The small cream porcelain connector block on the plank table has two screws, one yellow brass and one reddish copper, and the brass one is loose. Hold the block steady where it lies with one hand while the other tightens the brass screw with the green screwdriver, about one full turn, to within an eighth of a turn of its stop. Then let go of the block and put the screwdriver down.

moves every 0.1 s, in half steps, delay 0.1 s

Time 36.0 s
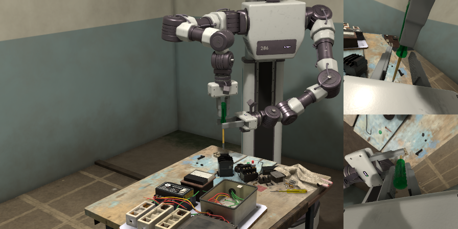C518 R541645684500600500405500469022e496557718 L535650682405500469469500595042e657622723

R502498502500458500500e506470497 L540506518500500500508
R502498502500416500500e517444492 L573516531500498498500
R504496502498394502500 L566530527505492488500
R504494502498394500500e508476497 L527538515510486479500
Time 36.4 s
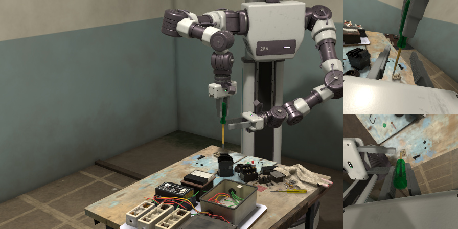C518 R541645684500600500423500436022e497552717 L544653686405502467467500595050e665624723

R498498502500394500500 L495554510515482471500
R498500500500394500500 L481562508515480469500
R500498502500394500500 L479566508515478469500
R504496502500394500500 L481566506515478469500
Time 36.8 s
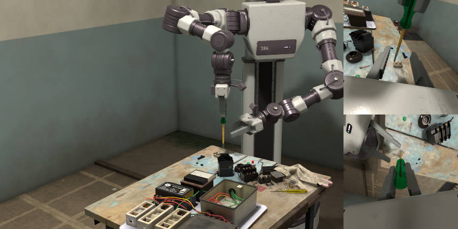C518 R541645684500600500488500401022e498548717 L542664687413523457455498589050e665625724

R504496502500392500500e506490497 L481566508515480469500
R502498502500396500500 L483560506513482471500
R494494503500422500500 L489538507508488481500
R489490505500450500500
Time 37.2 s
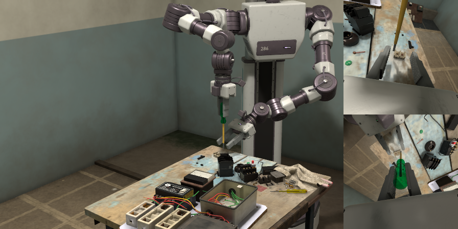C518 R541645684500600500561500421022e498546717 L538678689427545449443500582050e653627728

R487490507500464500500 L502500502
R487494507500468500500
R489506505500478500500
R491518505500488500500
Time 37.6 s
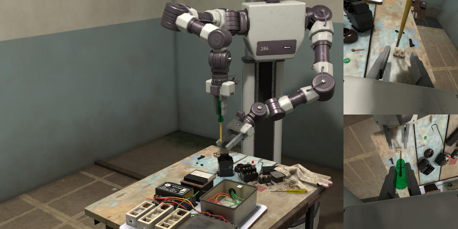C518 R538644685500600500577500436022e496546719 L538678689427545449443500582050e653627728

R496516504
R500504502498498500500
R504498502
hold
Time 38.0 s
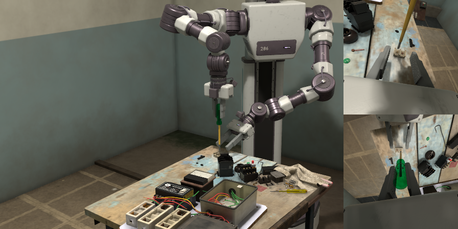C518 R537647686500600500579500438022e496547719 L538678688427545449443500582050e653627728

R502498502
hold
hold
R502498502 L488514495
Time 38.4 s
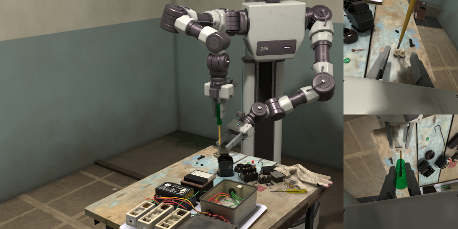C518 R537647686500600500579500438022e496547719 L538678689427545449443500582050e653627728

R502500502 L479528490
R500502502 L473536487
R500502504 L475532487500502500500
L484520494
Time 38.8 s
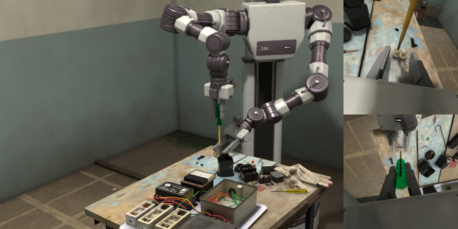C518 R537648686500600500579500438022e496548719 L533685686427545449443500582050e645628730

R502498502 L496506500
hold
hold
L502496500500500500480
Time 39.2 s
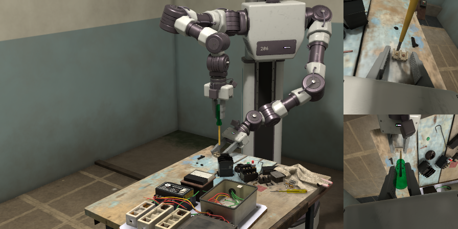C518 R537648686500600500579500438022e496548719 L533686685427545450443500583050e643628731

hold
hold
L502498502
hold
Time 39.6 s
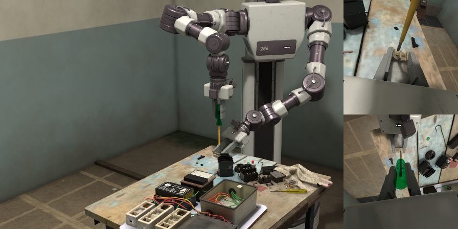C518 R537648686500600500579500438022e496548719 L533685685427546450444500583036e644628731

hold
L502498502500500500493
L502500502500500500504
L500502502
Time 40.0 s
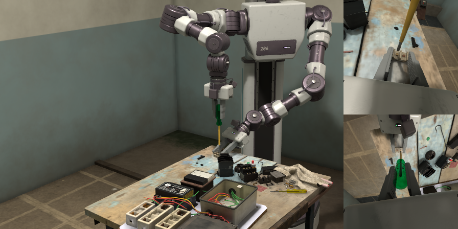C518 R537648686500600500579500438022e496548719 L533686685427546450443500582035e644628731

hold
hold
hold
R504506504500498500500
R505512507500494500500
